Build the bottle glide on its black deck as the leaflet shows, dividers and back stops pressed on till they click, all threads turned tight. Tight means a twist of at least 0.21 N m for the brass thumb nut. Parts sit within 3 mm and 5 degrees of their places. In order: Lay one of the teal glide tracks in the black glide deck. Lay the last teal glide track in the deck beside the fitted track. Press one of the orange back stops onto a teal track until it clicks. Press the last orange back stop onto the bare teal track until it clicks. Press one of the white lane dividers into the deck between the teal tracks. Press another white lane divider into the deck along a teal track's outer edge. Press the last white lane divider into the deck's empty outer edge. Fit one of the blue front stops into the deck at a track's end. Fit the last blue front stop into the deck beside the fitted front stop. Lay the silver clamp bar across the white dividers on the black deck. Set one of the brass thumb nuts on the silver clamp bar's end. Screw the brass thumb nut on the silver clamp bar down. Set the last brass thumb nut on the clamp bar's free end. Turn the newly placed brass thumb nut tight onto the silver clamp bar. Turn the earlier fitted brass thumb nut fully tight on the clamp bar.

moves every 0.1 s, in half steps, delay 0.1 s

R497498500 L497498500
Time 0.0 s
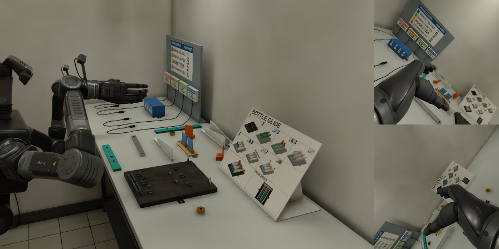C520 R455578567542511590590508457096t515488623i521606624m504606625r487607622l472604602e432615474 L406612678588513455454503411096t515512623i521394624m504394625r487393622l472396602e338684666

R496492499 L496492499
R494480498e505494507 L496480499e490482502
R493464496501500498500e503482508 L494464498501500498500e480466499
R493452496e499470507 L493452496e477454496
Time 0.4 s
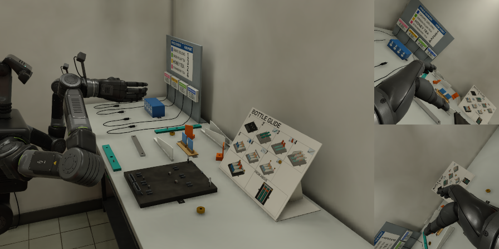C520 R455575567542510590590508457096t515488623i521606624m504606625r487607622l472604602e433614475 L406609678588513455454503411096t515512623i521394624m504394625r487393622l472396602e338683667

R493444496e499464510 L494444498e480446499
R496444499e498460512 L497444500e484442500
R499450502e496462507 L500450500e485448495
R502454501e495462503 L500456500e485452493
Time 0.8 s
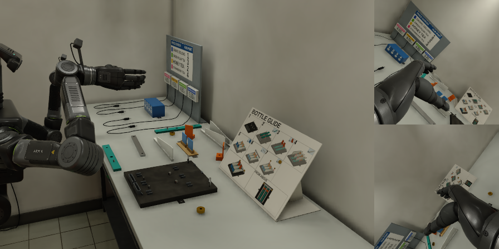C520 R454564566542510590590508457096t515488623i521606624m504606625r487607622l472604602e433607477 L405598678588513455454504411096t515512623i521394624m504394625r487393622l472396602e334671667

R499454502e494462500 L499454502e485452493
R497452500e493460502 L499454502e487452494
R497456500e494462500 L498456499e487454494
R500460500e494464500 L498460499e487456494
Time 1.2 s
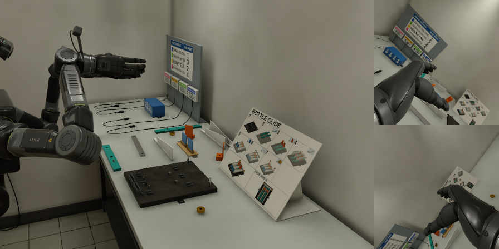C520 R454554566542510590590508457096t515488623i521606624m504606625r487607622l472604602e431598477 L405589678588513455454504411096t515512623i521394624m504394625r487393622l472396602e331661666

R502460501e496466502 L499460502e487458494
R502456501e496464505 L500458503e490454497
R500458503e498464506 L500458500e490454497
R499466502e497468503 L500466500e487460494
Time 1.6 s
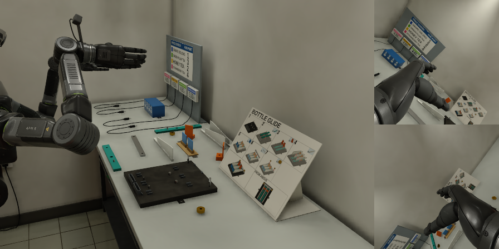C520 R455545567542510590590508457096t515488623i521606624m504606625r487607622l472604602e430589478 L405580678588513455454504411096t515512623i521394624m504394625r487393622l472396602e328649664

R500476500e496474499 L499476502e484468491
R500488500499500502500e500488500 L499490502499500502500e487482497
hold
L500500500
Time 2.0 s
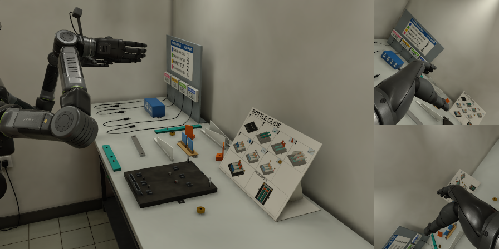C520 R455543567542511590590508457096t515488623i521606624m504606625r487607622l472604602e430586478 L405577678588513455454503411096t515512623i521394624m504394625r487393622l472396602e326645663

hold
hold
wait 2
Li498500500m500512501r500507501l500501500
Li496500500m500543488r500533498l502518507
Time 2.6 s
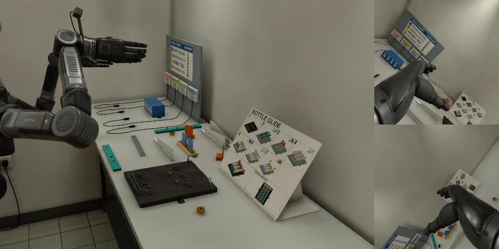C520 R455542567542511590590508457096t515488623i521606624m504606625r487607622l472604602e430586478 L406577679588513455454503411096t515512623i521394624m504394625r487393622l472396602e326645664

Li495500500m501559464r502561474l505549500
Lm502544454r502555453l507563475
Li498500500m502520465r504531452l505544455
Lr502506471l503516461
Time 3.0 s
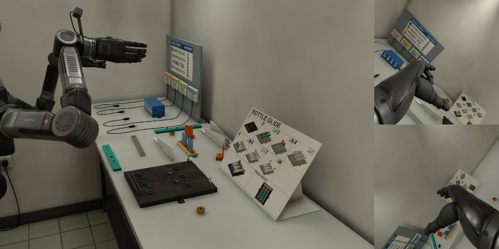C520 R455542567542511590590508457096t515488623i521606624m504606625r487607622l472604602e430586478 L406577679588513455454503411074t515512623i516395624m505452593r488453598l475445602e326645664

Lm500502493r500501488l501501481
Lm500501495r500500494l501500493
L492496503500498500500t500495501i500505501l501500495
L477494515502494504500t500490501i500510501l500499497
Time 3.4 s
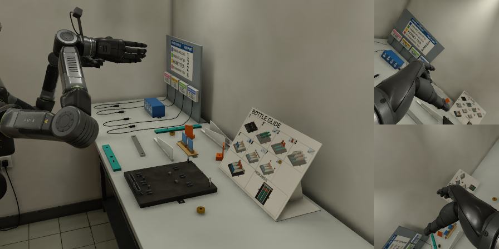C520 R455542567542511590590508457096t515488623i521606624m504606625r487607622l472604602e430586478 L406577679588513455454503411072t515512623i516395624m506456576r490460568l479462563e326645664

R497498500 L458494527503488505500t500488501i500511501
L442492537503484508500t500487500i500513500
L431490547505480512500t500488500i500513500
L420486553505474515500t500487500i500513500
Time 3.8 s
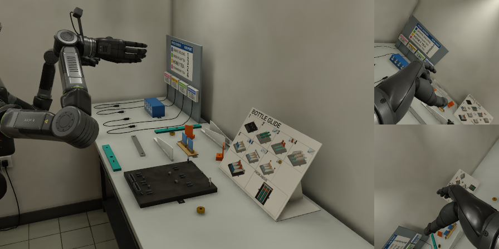C520 R455542567542511590590508457096t515488623i521606624m504606625r487607622l472604602e430586478 L399576684591517462461503408052t515499624i516408625m506457574r490460566l478461560e321644667

L412486559506470518500t500493500i500506500
L412488559504468520500t501478498i501520498m500500498r500500498l501500498
L412496559503466521500t500498500i500502500m500499500r500500501l501500500
L418510556503466521500t500488498i500513498m500500499r500500499l500500499
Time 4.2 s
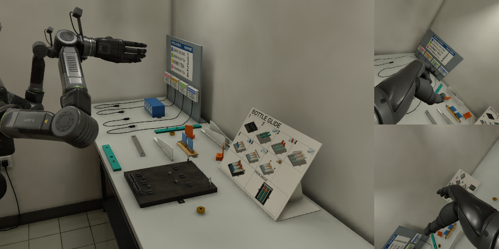C520 R455542567542511590590508457096t515488623i521606624m504606625r487607622l472604602e430586478 L379575698594531484482503402023t516480624i516427625m506457573r490460565l479461559e308636676

L429530550502466520500t499507501i499492501m500500501r500500501l500500501
L442554540500468521500
L451574532497466521500m500500501
L461582527497466521500
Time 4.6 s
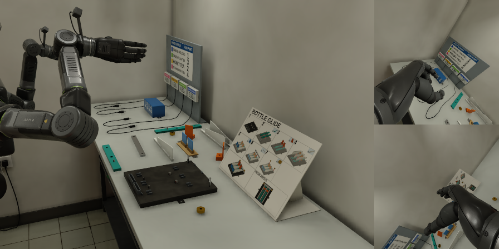C520 R455542567542511590590508457096t515488623i521606624m504606625r487607622l472604602e430586478 L366581708590543504503502400027t515483624i515424625m506457574r490460566l479461559e300637677

L466588524496464523500
L468590522495464522500
L468592522492464522500
L466594524490462521500
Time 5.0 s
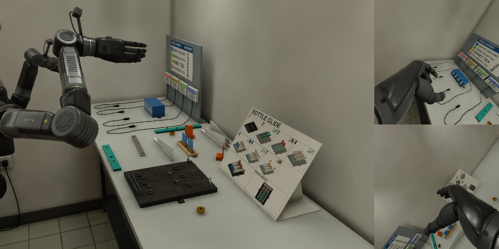C520 R455542567542511590590508457096t515488623i521606624m504606625r487607622l472604602e430586478 L358600714579557524528502404032t515485625i515421625m506457574r490460566l479461560e291644671

L467594527490462521500e471518478
L467596527487462521500e474516481
L467594527486464520500e483514483
L467598527484464518500e492518482
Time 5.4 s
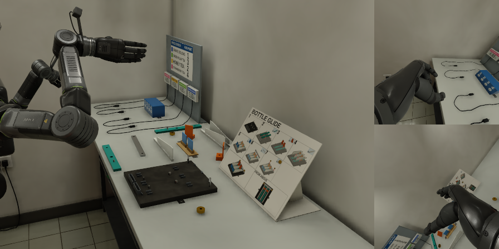C520 R455542567542511590590508457096t515488623i521606624m504606625r487607622l472604602e430586478 L350621720561569538553501415032t515485625i515421625m506457574r490460566l479461560e285648666

L465596528486466517500e494516482
L465594528486466517500e499516483
L467594530485466514500e502514486
L468592528485470511500
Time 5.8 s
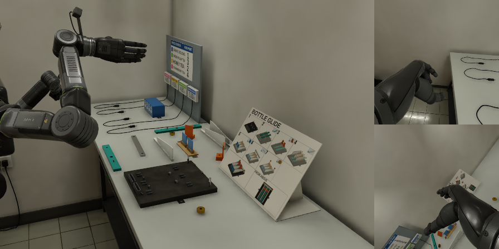C520 R455542567542511590590508457096t515488623i521606624m504606625r487607622l472604602e430586478 L342642726541580543572500431032t515485625i515421626m506457574r490460566l479461560e284652662

L469586527487472510500
L473574522488478508500
L479560519490482505500
L483544514493486505500
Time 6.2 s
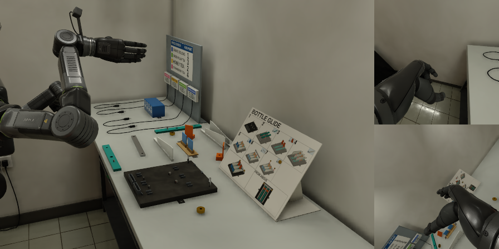C520 R455542567542511590590508457096t515488623i521606624m504606625r487607622l472604602e430586478 L335660732527587542584500446032t515485625i515421625m506457574r490460566l479461560e285655660

L488530508495492503500
L495512503499496502500
hold
L500496500500500500500
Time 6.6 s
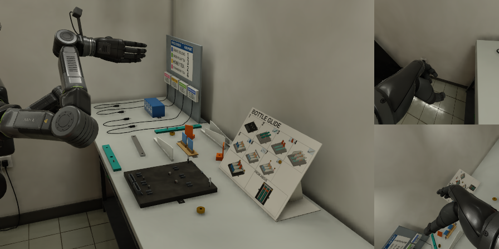C520 R455542567542511590590508457096t515488623i521606624m504606625r487607622l472604602e430586478 L332667734522589540588500452032t515485625i515421626m506457574r490460566l479461560e287656659

Le495496506
hold
hold
hold
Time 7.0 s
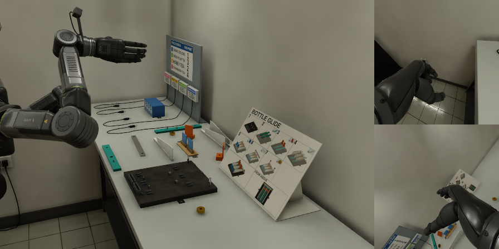C520 R455542567542511590590508457096t515488623i521606624m504606625r487607622l472604602e430586478 L332667734522589540588500452032t515485625i515421626m506457574r490460566l479461560e286656659

hold
hold
L500496497
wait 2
L500500500
hold
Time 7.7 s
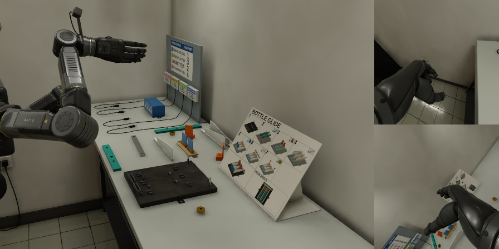C520 R455542567542511590590508457096t515488623i521606624m504606625r487607622l472604602e430586478 L332667734522589540588500452032t515485625i515421625m506457574r490460566l479461560e286656659

hold
B503501494
B510502484
B518504471
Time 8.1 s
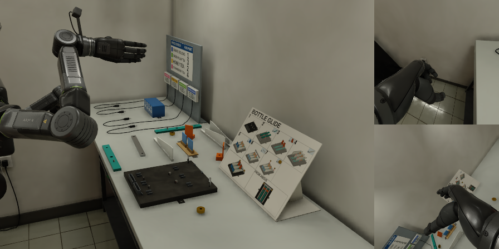C520 R455542566543511589589508456096t515488623i521606624m504606625r487607622l472604602e430586478 L335667734523589540587500451032t515485625i515421626m506457574r490460566l479461560e287656660

B526506459
B533507447
B538508439
B543508432
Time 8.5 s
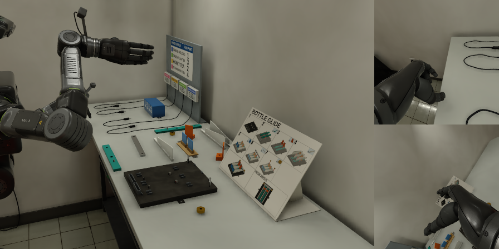C520 R464542557555511583583508444096t515488623i521606624m504606625r487607622l472604602e428586473 L367667739528589536580500440032t515485625i515421626m506457574r490460566l479461560e307656670

B546509427
B548509424
B548508423
B548508423
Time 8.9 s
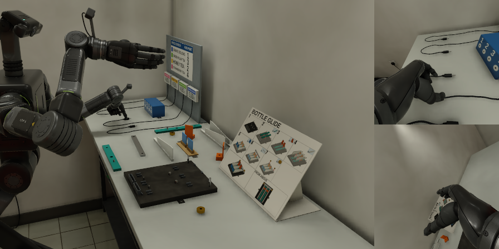C520 R477542536574511567566508426096t515488623i521606624m504606625r487607622l472604602e421586463 L429667737536589528563500422032t515485625i515421625m506457574r490460566l479461560e357656686

B545508428
B541508434
B537507441
B531507449
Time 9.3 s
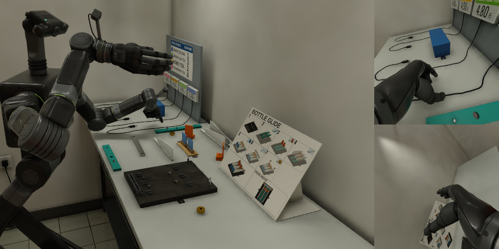C520 R484543519584511552552508415096t515488623i521606624m504606625r487607622l472604602e416586459 L473667726540589522548500412032t515485625i515421625m506457574r490460566l479461560e388656688

B524505461
B517504472
B509502486
hold
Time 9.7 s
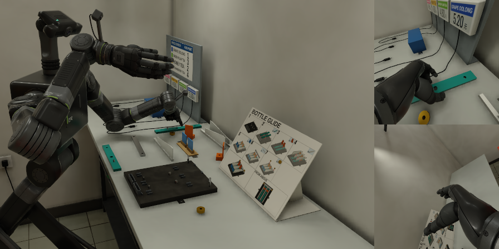C520 R487543509590511543542508410096t515488623i521606624m504606625r487607622l472604602e411586455 L497667715542589517538500407032t515485625i515421626m506457574r490460566l479461560e412656687

hold
hold
hold
hold
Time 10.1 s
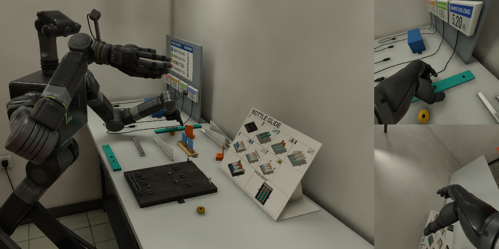C520 R485542508590511543542508410096t515488623i521606624m504606625r487607622l472604602e411586455 L496667715542589517538500407032t515485625i515421626m506457574r490460566l479461560e414656687

hold
hold
hold
hold
L492512503
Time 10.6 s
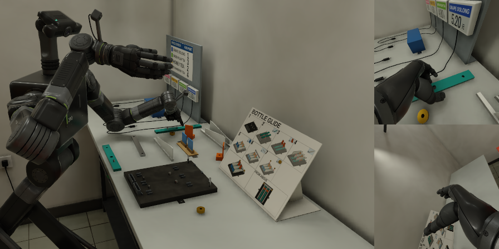C520 R486542508590511543542508410096t515488623i521606624m504606625r487607622l472604602e411586455 L497667715542589517538500407032t515485625i515421626m506457574r490460566l479461560e414656687

L485524505
L486530504
L493526502t500496500i500503500
L497524500t500495500
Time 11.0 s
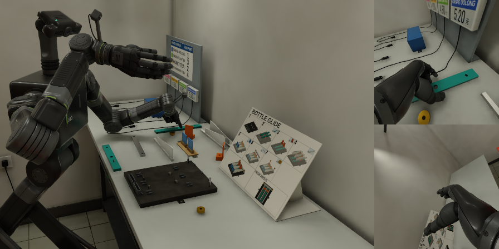C520 R486542508590511543542508410096t515488623i521606624m504606625r487607622l472604602e411586455 L495671716542589517538500407032t515485625i515421625m506457574r490460566l479461560e411657686

L500518500t501489499i501510499m500500498r500500498l500500498
L500510500t500497500i500503500m500500501r500501500l501500500
Lt500501500i499500500m500500501r500500501
Li499497500m500500501r500500501l500500501
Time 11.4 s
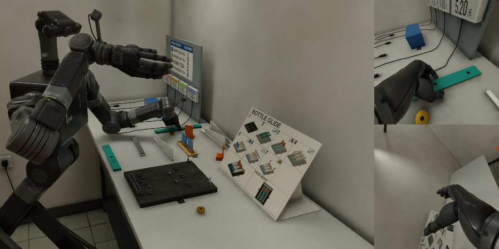C520 R486542508590511543542508410096t515488623i521606624m504606625r487607622l472604602e411586455 L495675716542589517538500407020t515477624i516428625m506457573r490460565l479461559e409658685

Lt500498500i500503500
Lt500495500i500505500
Lt500494500
Lt500495500i500505500
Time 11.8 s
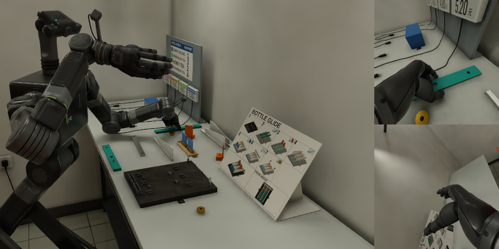C520 R486542508590511543542508410096t515488623i521606624m504606625r487607622l472604602e411586455 L495675716542589517538500407021t515478625i515428625m506457574r490460566l478461560e409658685

Lt500499500i500501500
Lt500493498i501508498m500500499r500500499l500500499
Lt501485496i502515496m500500497r500500497l501500497
Lt502479494i503520494
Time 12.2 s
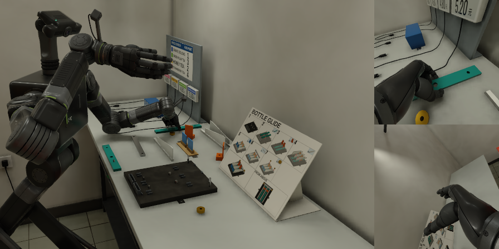C520 R486542508590511543542508410096t515488623i521606624m504606625r487607622l472604602e411586455 L495675716542589517538500407017t515475624i515430625m506457573r490460565l478461559e409658685

Lm500500497r500500497
Li502520494m500500497r500500497l501500497
Lm500500497
Lm500500497r500500497
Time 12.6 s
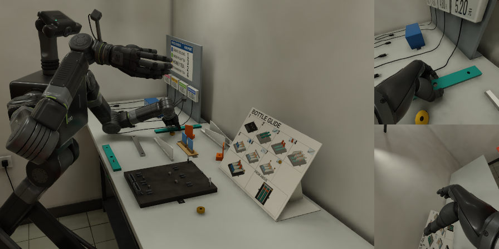C520 R486542508590511543542508410096t515488623i521606624m504606625r487607622l472604602e411586455 L495675716542589517538500407016t515474624i515431625m506457569r490460562l479461556e409658685

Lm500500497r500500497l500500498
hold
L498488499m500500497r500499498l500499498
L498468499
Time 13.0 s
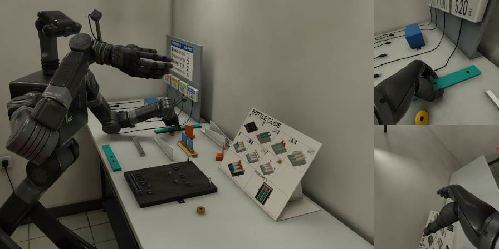C520 R486542508590511543542508410096t515488623i521606624m504606625r487607622l472604602e411586455 L495675716542589517538500407016t515474624i515431625m506457566r490460558l479460553e409658685

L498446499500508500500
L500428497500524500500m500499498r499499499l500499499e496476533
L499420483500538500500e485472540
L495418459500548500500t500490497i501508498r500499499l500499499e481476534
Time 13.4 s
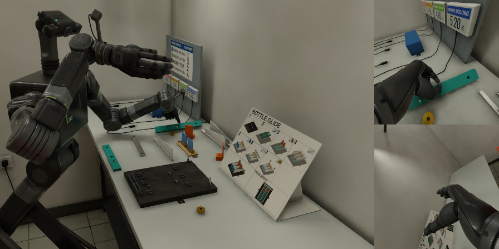C520 R486542508590511543542508410096t515488623i521606624m504606625r487607622l472604602e411586455 L495662715544589511524500403000t517459620i517447621m506456563r490459557l479459552e409654691

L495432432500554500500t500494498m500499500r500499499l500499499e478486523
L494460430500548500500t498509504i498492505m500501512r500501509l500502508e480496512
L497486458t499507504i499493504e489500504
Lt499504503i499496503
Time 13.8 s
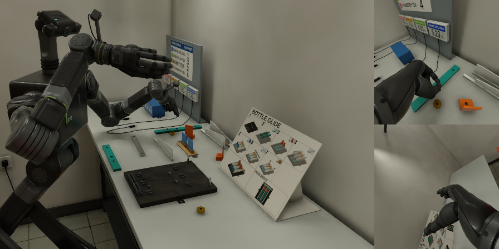C520 R486542508590511543542508410096t515488623i521606624m504606625r487607622l472604602e411586455 L494652703546589497494500400000t515462622i516444624m507457569r490460561l478460555e406652694

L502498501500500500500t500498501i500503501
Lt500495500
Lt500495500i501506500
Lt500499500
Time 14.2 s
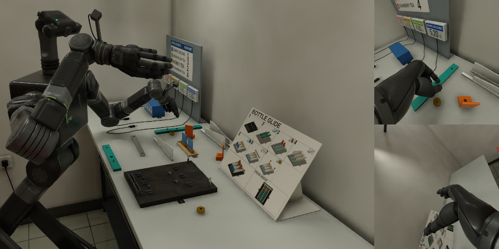C520 R486542509590511543542508410096t515488623i521606624m504606625r487607622l472604602e411586455 L494653702545589497493500400000t515461624i516444626m506457574r490460566l478461560e405652694

L500504506500494500500t500508500i499493499
L501512514500486500500t500514500i499486499
L502520520500476500500t500518500i498480499
L502524523500470500500t500519500i499480500
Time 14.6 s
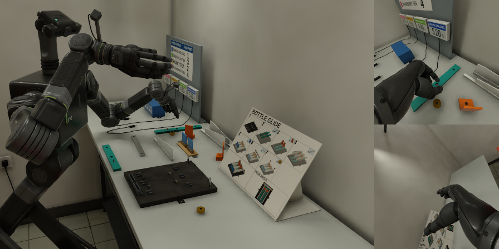C520 R486542508590511543542508410096t515488623i521606624m504606625r487607622l472604602e411586455 L494654704546589500500500400008t515470624i516437625m506457575r490460566l478461560e406653693

L502528525500466500500
L504530527500462500500
L503532524500464500500
L503532518500470500500
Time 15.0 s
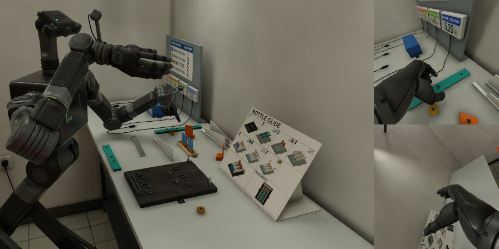C520 R486542508590511543542508410096t515488623i521606624m504606625r487607622l472604602e411586455 L494660710544589511525500403031t515485624i515421625m506457575r490460566l478461560e410655690

L501530514502480501500e508504491
L499528510502490501500e497502497
L499518504
L499508502
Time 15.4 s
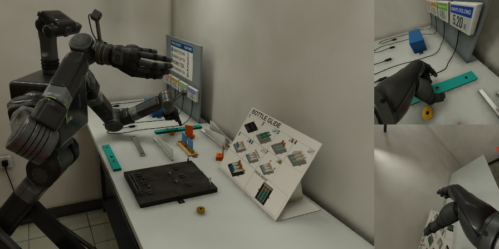C520 R486542508590511543542508410096t515488623i521606624m504606625r487607622l472604602e411586455 L495667713542589517537501407032t515486624i515421625m506457575r490460566l478461560e412656687

hold
hold
L498512499
L498526499498500499500
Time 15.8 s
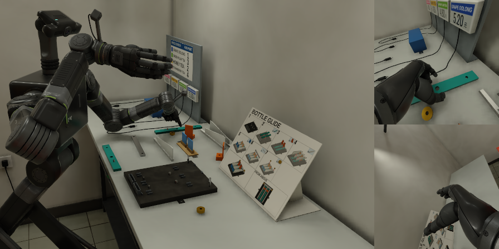C520 R486542508590511543542508410096t515488623i521606624m504606625r487607622l472604602e411586455 L495667713542589517537500407032t515486624i515421625m506457575r490460566l478461560e411656687

L498530499
L500526500t500496500i500503500
L501520498
L498516499t501490499i501509499m500500498r500500499l501500499
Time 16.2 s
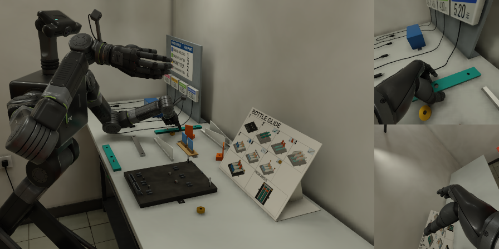C520 R486542508590511543542508410096t515488623i521606624m504606625r487607622l472604602e411586455 L494674713542589516537500407030t515484624i515422625m506457575r490460566l478461560e409658685

L500508500t500499500i500501500m500500499r500500501l501500500
Lt501492499i501508499m500500499r500500499l501500499
Lt500503501i500498501m500500501r500500501l500500501
Lt499500500i500501500
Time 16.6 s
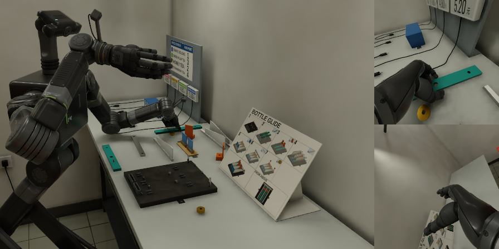C520 R486542508590511543542508410096t515488623i521606624m504606625r487607622l472604602e411586455 L494675713543589516537500407020t516478624i515428625m506457573r490460566l479461559e409658685

Lt499498501i499503501
Lt500495500
Lt500495500i500505500
Lt500499500i500502500
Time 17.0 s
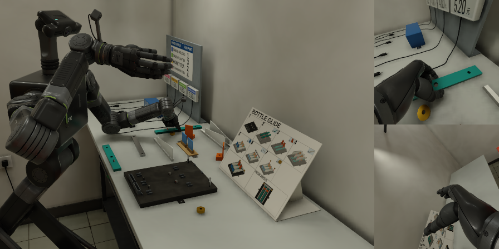C520 R486542508590511543542508410096t515488623i521606624m504606625r487607622l472604602e411586455 L495675713543589516537500407018t515476625i515430626m507457574r490460566l479461560e409658685

Lt500492498i501510498m500500499r500500499l500500499
Lt501484496i502517496m500500497r500500497l501500497
Lt502479494i503521493
Lm500500497r500500497
L498498499t502479494i503521493m500500497r500500497l501500497
Lm500500497
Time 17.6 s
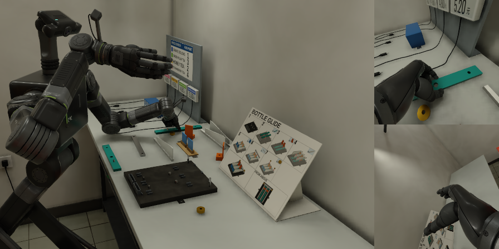C520 R486542508590511543542508410096t515488623i521606624m504606625r487607622l472604602e411586455 L495675713542589516537500407016t515475624i515432625m507457571r490460563l479461557e409658685

Lm500500497r500500497
Lm500500497r500500497l500500498
hold
L500488500500502500500m500500497r500499497l500500498
L500470500
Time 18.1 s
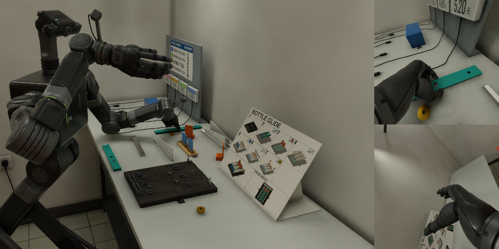C520 R486542508590511543542508410096t515488623i521606624m504606625r487607622l472604602e411586455 L494675713542589516537500407016t515475624i515432625m507457566r490460559l479461554e409658685

L500446500500510500500
L498430499500522500500m500499498r500499499l500499499e496476533
L497420485500538500500e486472541
L496416462500548500500e484474537
